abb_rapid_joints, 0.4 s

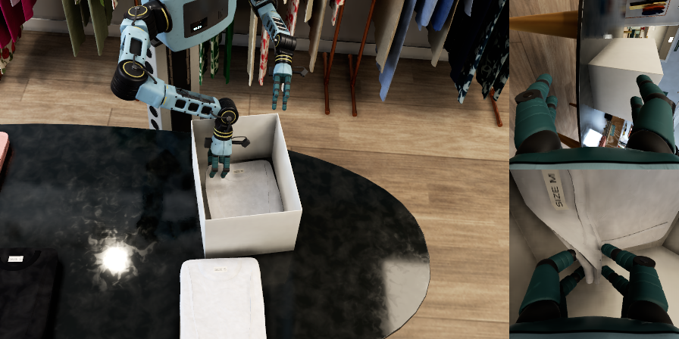R joints 100 48 -118 102 73 -77 91, 501 -281 846, 16 -30 -94, 82 -49 30, 18, tips 18 -16 131, 19 17 130, -19 17 130, -19 -17 131. L joints -20 31 -12 134 -134 42 -24, 419 86 866, 63 -65 -42, 29 -30 91, 112, tips 18 66 131, 19 -66 131, -19 -66 131, -19 66 131. Torso joints 657. Camera 1410 -1075 2424, -42 45 -79, 68 73 6
T_ROB_R: MoveAbsJ [99.6,47.7,-118.4,102.3,73.4,-77.0,90.9], vmax, fine, tool0;
T_ROB_R: g_MoveTo 17.8;
T_ROB_R: Set_thumb [18.4,-16.5,130.5];
T_ROB_R: Set_index [18.6,17.5,130.2];
T_ROB_R: Set_middle [-18.6,17.0,130.1];
T_ROB_R: Set_ring [-18.6,-17.0,130.5];
T_ROB_L: MoveAbsJ [-20.2,30.6,-12.5,133.7,-134.3,41.9,-23.6], vmax, fine, tool0;
T_ROB_L: g_MoveTo 111.7;
T_ROB_L: Set_thumb [18.5,66.2,130.7];
T_ROB_L: Set_index [18.6,-66.0,130.8];
T_ROB_L: Set_middle [-18.6,-66.2,131.0];
T_ROB_L: Set_ring [-18.6,66.0,131.1];
Set_torso [657.3];

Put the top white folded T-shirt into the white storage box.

T_ROB_R: MoveAbsJ [99.3,47.8,-118.6,102.2,72.9,-76.6,91.2], vmax, fine, tool0;
T_ROB_R: g_MoveTo 42.6;
T_ROB_R: Set_thumb [18.4,-34.4,130.7];
T_ROB_R: Set_index [18.6,35.3,130.4];
T_ROB_R: Set_middle [-18.6,34.8,130.3];
T_ROB_R: Set_ring [-18.6,-33.9,130.7];
T_ROB_L: MoveAbsJ [-20.4,30.7,-12.4,134.0,-134.3,41.9,-23.6], vmax, fine, tool0;
T_ROB_L: Set_index [18.6,-66.2,130.8];
